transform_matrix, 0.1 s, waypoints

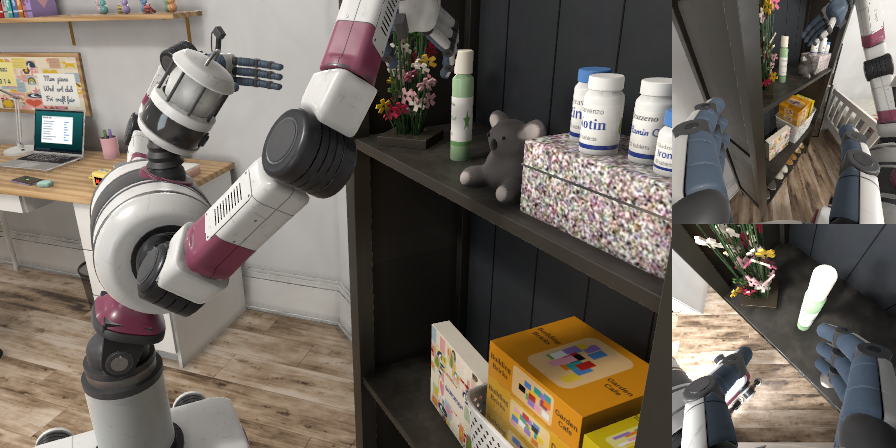R 590 -254 1382, 43 45 -78, 74 -68 2, 75, tips 0 -47 145, 23 45 147, 0 46 147, -23 46 147. L 416 171 1311, 56 -81 -18, -82 -57 0, 126, tips 0 76 145, 23 -74 147, 0 -74 147, -23 -74 147. Camera 78 -1156 1507, 34 86 -37, 92 -38 -4
right matrix: 0.520 0.736 0.433 0.590 0.583 -0.676 0.450 -0.254 0.624 0.019 -0.781 1.382; gripper: 0.075; thumb: 0.000 -0.047 0.145; index: 0.023 0.045 0.147; middle: 0.000 0.046 0.147; ring: -0.023 0.046 0.147
left matrix: 0.100 -0.820 0.563 0.416 -0.146 -0.572 -0.807 0.171 0.984 -0.002 -0.177 1.311; gripper: 0.126; thumb: 0.000 0.076 0.145; index: 0.023 -0.074 0.147; middle: 0.000 -0.074 0.147; ring: -0.023 -0.074 0.147

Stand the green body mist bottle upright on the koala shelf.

done
